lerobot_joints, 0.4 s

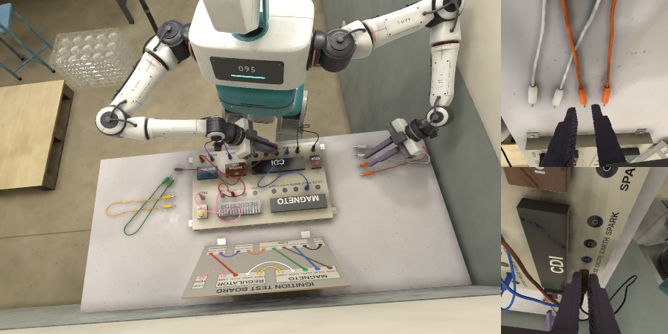R joints 80 30 -107 130 -110 36 -1, 234 83 77, -16 66 -73, -97 -23 0, 10. L joints 77 123 -110 113 -50 55 81, 221 434 46, 29 -54 -79, 89 46 0, 21. Torso joints 338. Base. Camera 666 150 1017, -34 -14 -93, -16 98 -9
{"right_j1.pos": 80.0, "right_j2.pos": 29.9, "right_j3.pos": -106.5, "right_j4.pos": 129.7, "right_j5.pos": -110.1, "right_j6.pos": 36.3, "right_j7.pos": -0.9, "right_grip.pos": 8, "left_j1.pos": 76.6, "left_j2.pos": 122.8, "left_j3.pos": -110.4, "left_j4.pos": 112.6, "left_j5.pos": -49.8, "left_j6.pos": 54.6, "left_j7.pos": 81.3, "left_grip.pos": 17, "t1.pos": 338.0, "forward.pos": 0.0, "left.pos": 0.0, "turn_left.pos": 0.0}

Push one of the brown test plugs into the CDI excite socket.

{"right_j1.pos": 78.5, "right_j2.pos": 29.7, "right_j3.pos": -107.3, "right_j4.pos": 128.8, "right_j5.pos": -111.7, "right_j6.pos": 35.8, "right_j7.pos": -1.1, "right_grip.pos": 0, "left_j1.pos": 76.7, "left_j2.pos": 122.7, "left_j3.pos": -110.4, "left_j4.pos": 112.6, "left_j5.pos": -49.8, "left_j6.pos": 54.6, "left_j7.pos": 81.2, "left_grip.pos": 17, "t1.pos": 338.0, "forward.pos": 0.1, "left.pos": 0.1, "turn_left.pos": 0.0}
